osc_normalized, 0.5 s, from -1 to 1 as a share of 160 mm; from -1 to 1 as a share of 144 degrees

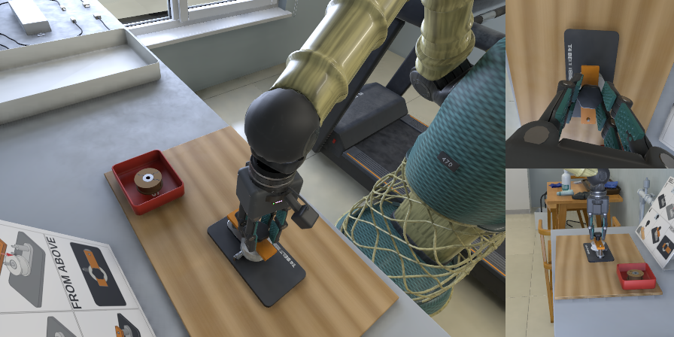R 809 36 942, 0 0 -100, 100 -1 0, 32. Camera 980 260 1397, -36 -58 -73, -90 43 10

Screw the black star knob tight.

[-0.001, -0.003, -0.001, 0.000, -0.001, 0.005, 0.15]
